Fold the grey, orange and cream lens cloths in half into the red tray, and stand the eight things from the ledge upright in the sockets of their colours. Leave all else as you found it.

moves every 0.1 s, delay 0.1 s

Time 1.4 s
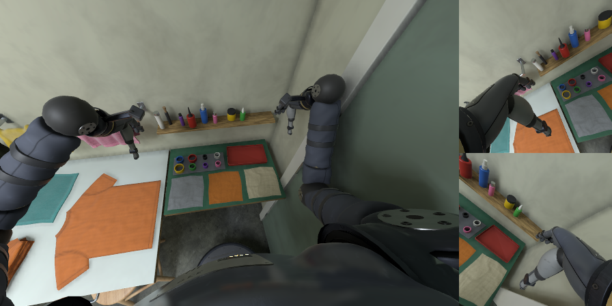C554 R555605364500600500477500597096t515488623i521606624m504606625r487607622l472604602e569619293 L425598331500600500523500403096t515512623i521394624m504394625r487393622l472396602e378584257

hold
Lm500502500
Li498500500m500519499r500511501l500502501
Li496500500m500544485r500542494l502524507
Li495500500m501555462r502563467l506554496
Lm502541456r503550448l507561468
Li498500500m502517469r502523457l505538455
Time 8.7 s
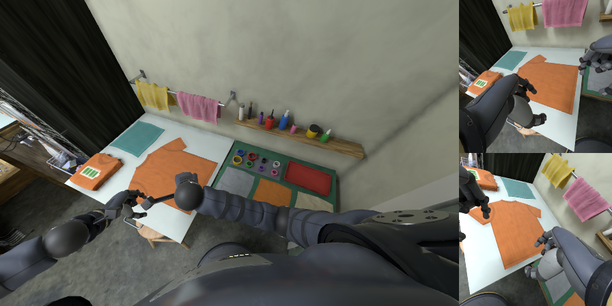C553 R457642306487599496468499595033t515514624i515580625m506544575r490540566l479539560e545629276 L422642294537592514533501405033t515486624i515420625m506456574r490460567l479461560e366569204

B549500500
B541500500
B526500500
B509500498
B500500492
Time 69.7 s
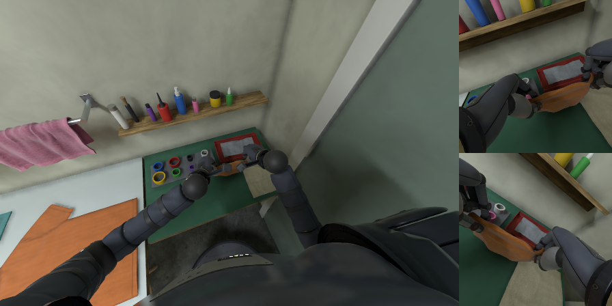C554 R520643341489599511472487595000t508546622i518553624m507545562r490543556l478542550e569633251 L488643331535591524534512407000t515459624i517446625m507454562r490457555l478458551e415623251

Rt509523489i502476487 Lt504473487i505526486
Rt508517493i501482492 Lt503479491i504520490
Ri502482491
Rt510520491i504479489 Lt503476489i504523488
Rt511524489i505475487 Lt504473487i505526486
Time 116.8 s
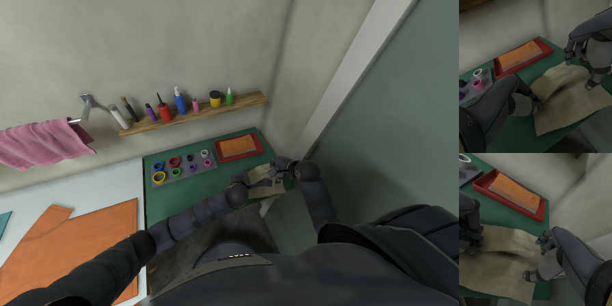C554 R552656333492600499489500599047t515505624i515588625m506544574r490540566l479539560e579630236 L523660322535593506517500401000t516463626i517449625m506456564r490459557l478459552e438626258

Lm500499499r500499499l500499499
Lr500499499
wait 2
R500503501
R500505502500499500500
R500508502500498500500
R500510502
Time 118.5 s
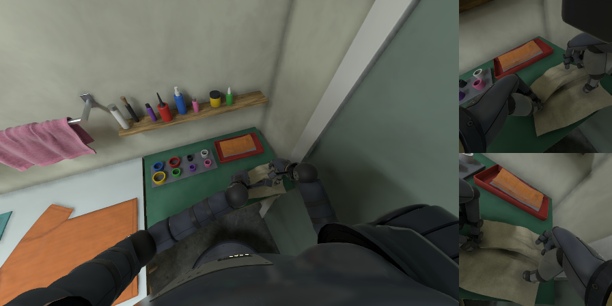C554 R552660334492600499487500599047t515505624i515588625m506544574r490540566l479539560e580629235 L523660322535593506517500401000t516463626i517449625m506455563r490457556l478458551e438626258

hold
hold
hold
R499501501t500496500i500504500 L499503500t502470488i504524489
R499501502t500488500i500513500 L498505500t500488496i501506498m500501503r500501502l500501501
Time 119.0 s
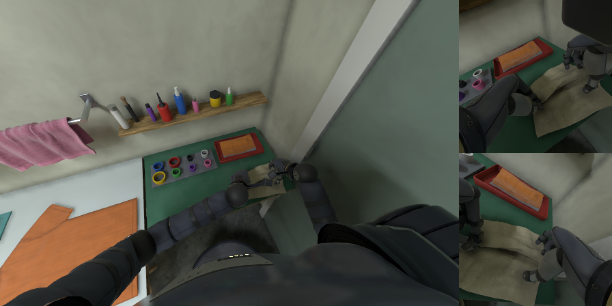C554 R552660334492600499487500599047t515505624i515588625m506544574r490540566l479539560e580629235 L523660322536593506517500401000t516462626i517449625m506455563r490457556l478458551e438626258

R499500503t500486499 L498505500499500501500t499522501i498473503m500502507r500501504l501502506
R499500503t500489499i500511499 L498505501t499539499i498458502m500500508r500502508
R499501503 L499505503t499543499i498451498m500500506
R499501503 L499506503t498542494i499456494m500500502r500500504
R500501504 L498506505t499516497i499463491m500500503r500500502l500500502
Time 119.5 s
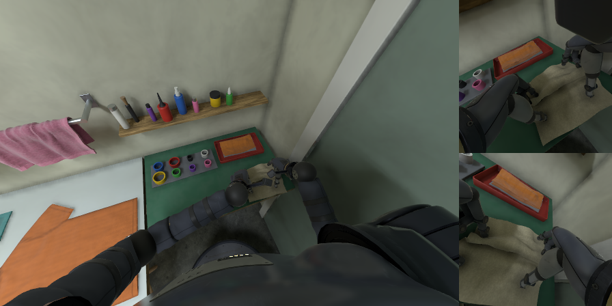C554 R551660335492600499487500599070t515489623i515604624m506544574r490540566l479539560e579630237 L523660322535593506516500401040t516494627i516422629m506456571r490460563l479460557e438626259

R499501505i500501500 L498504505t500502499i500476491m500500503r500500502
R499500504 L499502503t499499501i499497499l500501502
R499500502i500502499 L499501503t499487503i500520506m500500499r500500499l501500500
R500500502 L500500503t499477504i500532507m500500497r500500497l501500497
R500500503i500501500 L500501503t499496501i500506502m500500501r500500501l500500501
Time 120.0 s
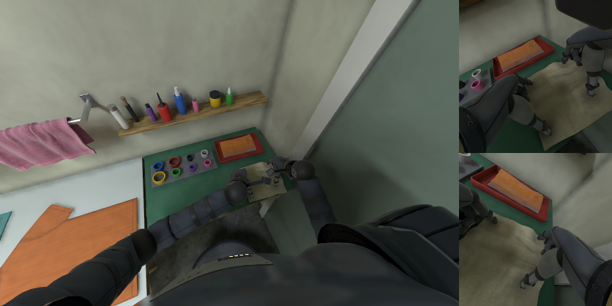C554 R551661337492600499487500599070t515489623i515604624m506544574r490540566l479539560e579630238 L522661324535594505517499401071t516511623i515393623m506456574r490460565l479461559e438625259

L500504501499500500500t499494501i500502501m500500501r500500501l500500501
L500505501t499489501i500506501m500500498r499500499l500500499
L500504503t500484501i500511501
R500501501 L499504504t500487500i500509501m500500497r500500497
L499505503t499491500i500506501m500500497r500500497l501499498
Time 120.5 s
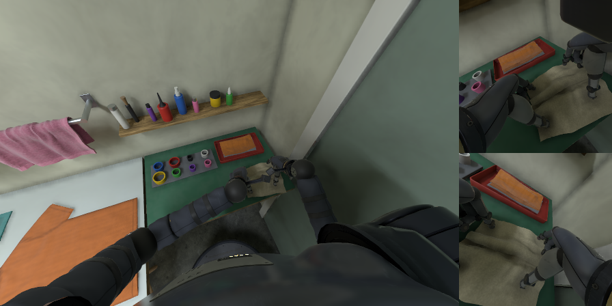C554 R551660337492600499487500599070t515489623i515605624m506544574r490540566l479539560e579630239 L522660326535593506517500401050t516497627i516409628m506456571r490460563l479461557e438625260

L499505503t499497499i500501500m500500497l501499498
L499505503t498501499i500498499m500500497r500500497l501499498
L500505504t498503499i499494499m500500497l500500498
L500505503t498505499i499491498r500499498
L499505503t499505499i500489498m500500499
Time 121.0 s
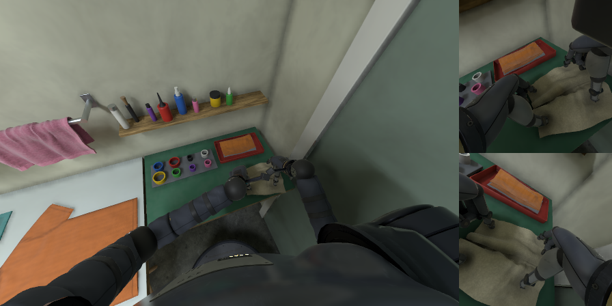C554 R551661337492600499487500599070t515489623i515605624m506544574r490540566l479539560e579630239 L522660327535593506517500401043t516493626i516415629m506456567r490460560l479460554e439625261

L499505505i500489498m500500502r500499501l500500501
L499505506t500503500i500488498m500500503r500500502l500500502
L499505506m500500504r500500503l500501503
L498505505t500502500i499489498m500500503r500500503
L498505505m500500503l501501502
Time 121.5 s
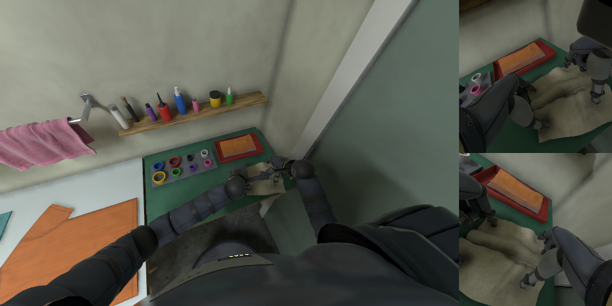C554 R551661337492600499487500599070t515489623i515605624m506544574r490540566l479539560e579630239 L522660329535593506517500401050t515500625i516412628m506456569r490459561l478460555e439625261

L498505505r500500502l501500502
L498505505i499491498
L498505505m500500501
L498505505r500500501
L498505505m500500501
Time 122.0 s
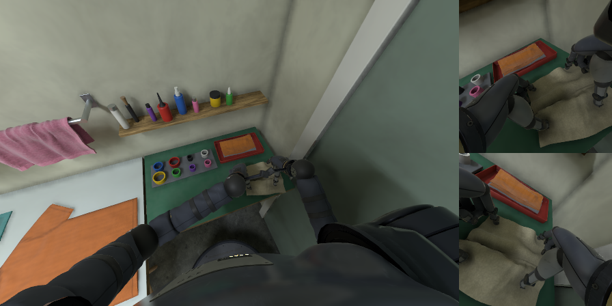C554 R551661338492600499487500599070t515489623i515605624m506544574r490540566l479539560e579630239 L522660330535593506517500401052t515501625i516410628m506456572r490459564l479461558e439624262

L498505505l500500501
L497505505
hold
hold
L498505503
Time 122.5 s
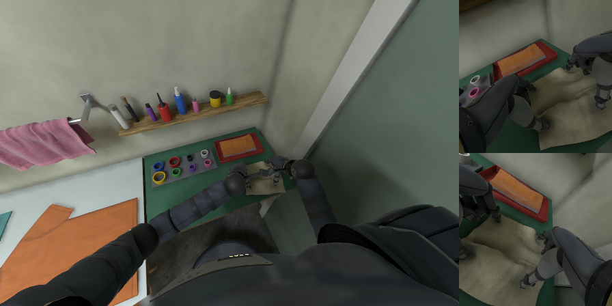C554 R551661338492600499487500599070t515489623i515605624m506544574r490540566l479539560e579630239 L522660331535593506516500401053t515501625i516410628m506456573r490459565l479461559e439624263

hold
hold
hold
hold
R500501502 L498505502
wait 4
R499497501t500507501i500497501 L498500502t500498500i499494498
R499492501t500515501i500489501 L498495501498499500500t500490501i499502500m500500499r500500499l500500499e498497505
R499488501t500514501i500486501 L499489500t500481501i500514501m500500497r500500497l500500497
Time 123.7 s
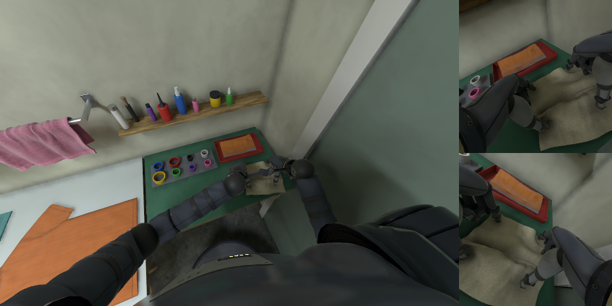C554 R551660338492600499487500599068t515491624i515604624m506544574r490540566l479539560e579630239 L521660331535594506517500401054t515501625i516406627m506456573r490459565l479461559e439624263

R499487500t500511500i500488500 L501485497499499500500t501476499i501520500
R499488500t500504500i500496500 L505486491i501514499m500500497r500500497l501499498
R500491501t500504500i500495500 L509489487499498501500t499499499i499499497m500500504r500501503l501501503
Rt500508500i500492500m500500499r500500499l500500499 L507495490t499511500i499487497l500501504
Rt500499500i500499500m500499500r499500500 Lt499513500i499485497l500501502
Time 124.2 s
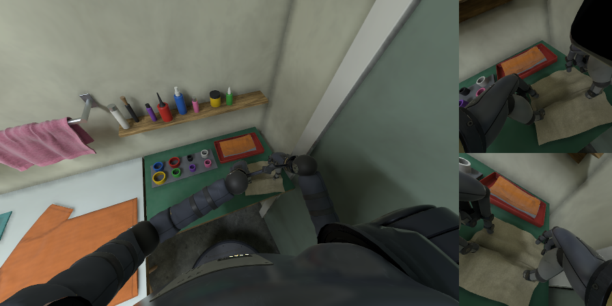C554 R550654338492600499487500599045t515506625i515588625m506544574r490540566l479539560e579630241 L523654328534594505519498402018t516477624i516430629m506457570r490459562l479460556e440623263

Rt500499500i500501500m500500501 L500500499i500492498r500500502l500500501
Rt500498500i500502500m500500501
L500500500
Rr501500500
R500500500l500500501
L500501500
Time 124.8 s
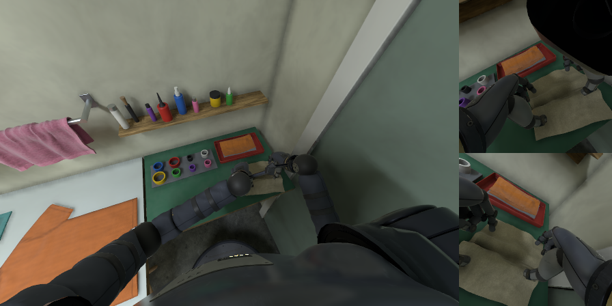C554 R550654338492600499487500599042t515508625i515586625m506544575r490540566l479539559e579630241 L523654327534594505520498402037t515489624i515418625m506456574r491460566l479461559e441623263

hold
L501502500
hold
hold
hold
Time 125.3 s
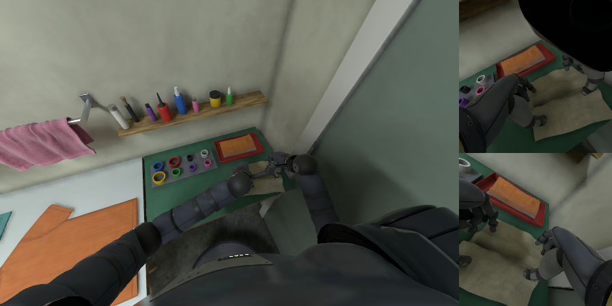C554 R550654338492600499487500599042t515508625i515586625m506544575r491540566l478539560e579630241 L524655327534594505520498402037t515489624i515418625m506456574r491460566l479461559e441624263

hold
L500501500
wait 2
L501499496
L502499491
L503498486501499499500
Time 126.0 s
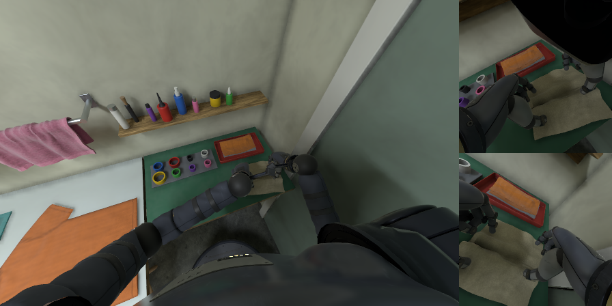C554 R550654338492600498487500599042t515508625i515586625m506544575r491540566l478539560e579630241 L524655326534594505520498402038t515489624i515417625m506456574r491460566l479461559e441624262

L505498484502499499500
L508499482
L510500482
L512502482e505503494
L512504484e503500501
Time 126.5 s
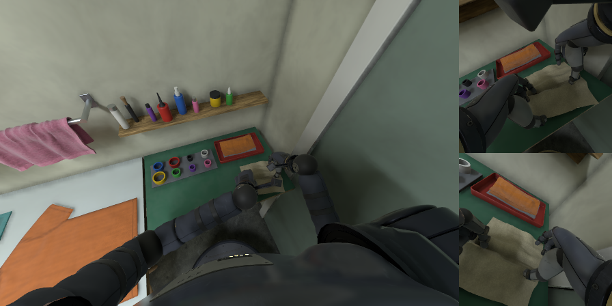C554 R550654338492600498487500599042t515508625i515586625m506544575r491540566l478539560e579630241 L528654317535594507520499402038t515489624i515417625m506456574r491460566l479461559e443626258

L510507487e500497506
L507510491e500498504
L505511495
L503510497
L501506498
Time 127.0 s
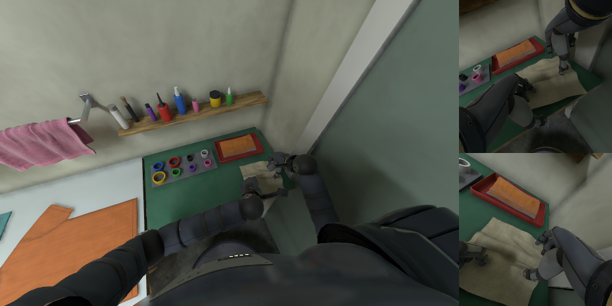C554 R550654338492600498487500599042t515508625i515586625m506544575r491540566l478539560e579630241 L532659312535594507520499402038t515489624i515417625m506456574r491460566l479461559e444626258

hold
hold
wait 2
L501500500
L501501500
hold
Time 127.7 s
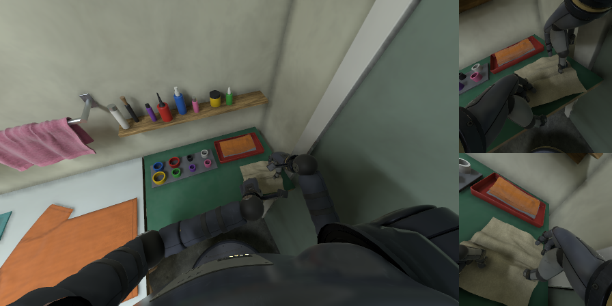C554 R550654338492600499487500599042t515508625i515586625m506544575r491540566l478539560e579630241 L532660312535594507520499402038t515489624i515417625m506456574r491460566l479461559e444626258

L500501500
hold
L500501500
hold
hold
L500501500i499499500
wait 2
L500501499
L500501497
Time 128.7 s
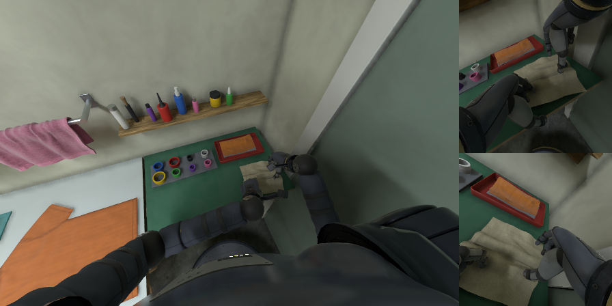C554 R550654338492600499487500599042t515508625i515586625m506544575r491540566l478539560e579630242 L533660312535593507520500402038t515490624i515417625m506456574r491460566l479461559e445626258

L500501494
L500501492
L501501491
L501501491i500503501
L501501491i500504501
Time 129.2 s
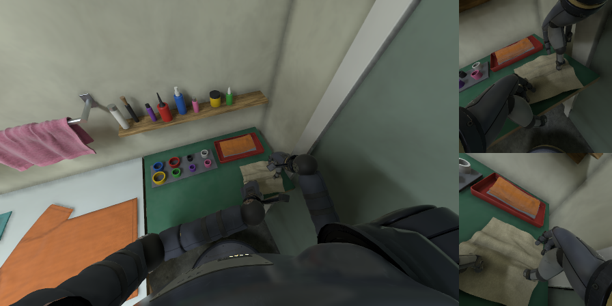C554 R550654338492600499487500599042t515508625i515586625m506544575r491540566l478539560e579630241 L533660309535593507520500402039t515490624i515414625m506456574r491460566l479461559e445627256

L500501491500500500500
L500502490i500506500
L500502490
L501501490i500506499
L501501491
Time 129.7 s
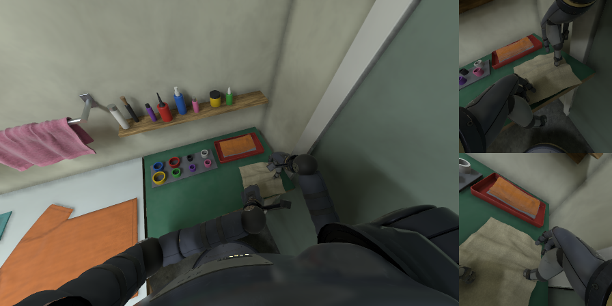C554 R550654338492600499487500599042t515508625i515586625m506544575r491540566l478539560e579630241 L533660304535593508520500402039t515490624i515416626m506456574r491460566l479461559e444628253

L500501493
L500501495
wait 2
L500501499i500502500
hold
Rt500502500i500496500 L500500499i500501500
R501499498500499500500m500500499l501500499 L499496499
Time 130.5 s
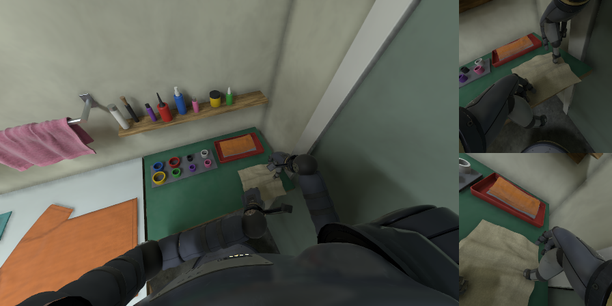C554 R550654338492600499487500599042t515508625i515586625m506544575r491540566l478539560e579630241 L533660302535593507520500402037t515490624i515418625m506456574r491460566l479461559e444629252

R501499497500498499500t501511499i501489499m500500497r500500498l501500498 L499490500499499500500e500498504
R501499495500497499500t500500499i500498500m500500499r499500500l501500500 L498485501i500499500e500498506
R502499493501496499500t500499500i500502500m500500501 L496484503500498499500e500498505
R503500492501496499500r500500501l500500501 L492487508500498499500i500498500
R503501491500495500500t500499500 L487491513500498500500
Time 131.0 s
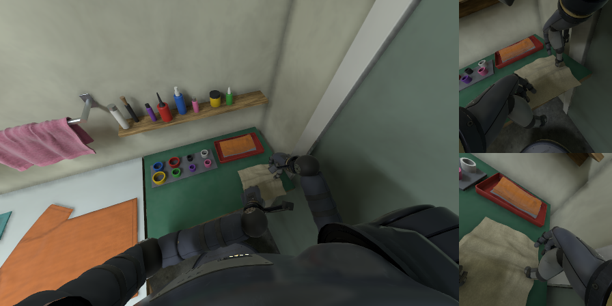C554 R551654336493600499483500598035t515512624i515580625m506544573r490540566l479539559e581629240 L532655302535593507522499402037t515490624i515418625m506456574r491460566l479461559e444628253

R503503491499495500500 L484494518500498500500
R503504492500496500500 L484496522
R502506494500497500500 L486498523499499500500
R502507495 L488501522
R502508496 L490503520e493495510
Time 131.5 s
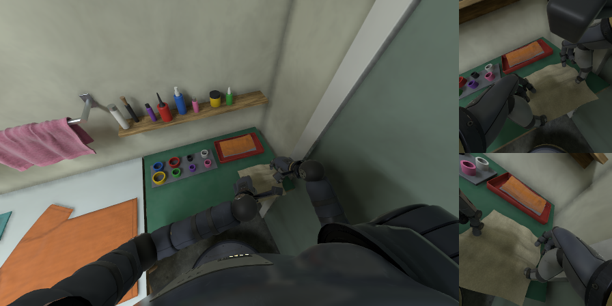C554 R553655332493600498475500597037t515511624i515582625m506544574r490540566l479539560e585627236 L525652312535593508525498403038t515490624i515417625m506456574r491460566l479461559e440627256

R502508496 L491504519e492495509
R501507498 L492504516e494496506
R500506499 L494503511
L497502506
hold
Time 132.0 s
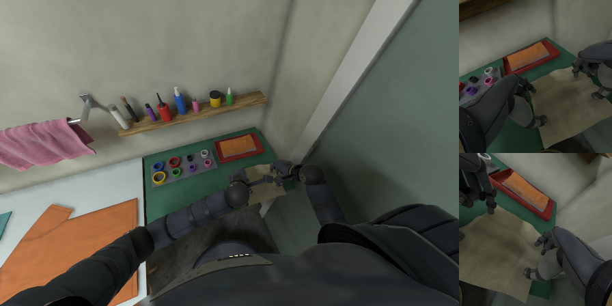C554 R553659330493600498475500597037t515511624i515582625m506544574r490540566l479539560e586627233 L520654320535593507525498403038t515490624i515417625m506456574r491460566l479461559e437625260

hold
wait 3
R500499499
hold
R500500499
hold
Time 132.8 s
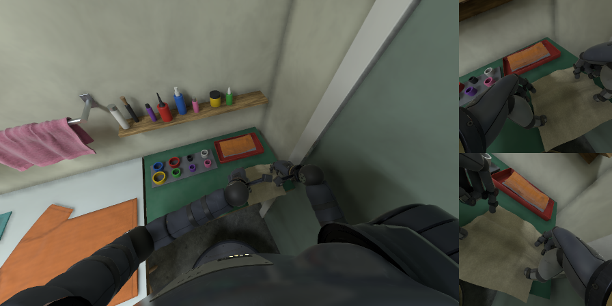C554 R553659330493600498475500597037t515511624i515582625m506544574r490540566l479539560e585627233 L520654321535593507525498403038t515490624i515417625m506456574r491460566l479461559e437625260

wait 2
R500501500
R500502500
R500503499
R499504499
R499504500
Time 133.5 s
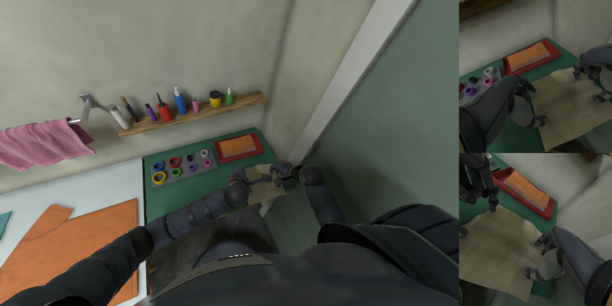C554 R553660330493600498475500597037t515511624i515582625m506544574r490540566l479539560e585627232 L520654321535593507525498403038t515490624i515417625m506456574r491460566l479461559e437625260

R499504500
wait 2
Rt500501501
Rt500502501
hold
Ri500501500
hold
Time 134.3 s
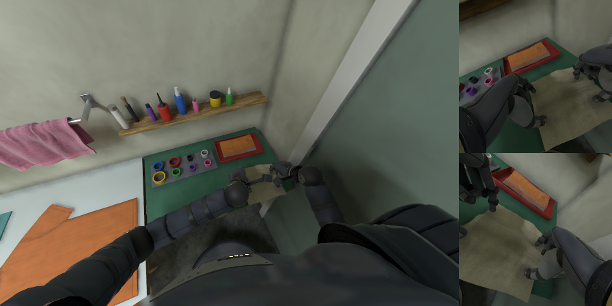C554 R553660330494600498475500597037t515510625i515582625m506544574r490540566l479539560e585627233 L520654321535593507525498403038t515490624i515417625m506456574r491460566l479461559e437625260

Ri500501501
hold
Ri500502501
Rt501503499
R500502500499499500500i501502500
R500500500i501498499
R500497501t500506500i501492499m500500497r500500498l500500498
